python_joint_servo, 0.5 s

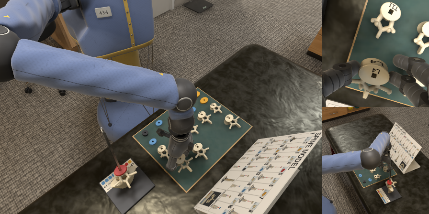R joints 106 16 -116 94 -66 14 42, 785 7 751, -1 2 -100, -58 82 2, 47, tips 0 -35 177, 15 37 178, -15 30 179. Torso joints 522. Base. Camera 1097 -186 1551, -56 23 -79, 41 91 -3
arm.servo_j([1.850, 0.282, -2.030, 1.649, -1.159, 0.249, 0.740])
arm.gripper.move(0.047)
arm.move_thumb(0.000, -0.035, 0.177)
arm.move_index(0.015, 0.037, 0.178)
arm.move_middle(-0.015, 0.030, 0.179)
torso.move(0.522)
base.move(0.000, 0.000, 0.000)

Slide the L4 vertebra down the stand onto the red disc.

arm.servo_j([1.988, 0.348, -1.989, 1.701, -1.233, 0.353, 0.736])
arm.gripper.move(0.031)
arm.move_thumb(0.000, -0.033, 0.176)
arm.move_middle(-0.015, 0.027, 0.178)
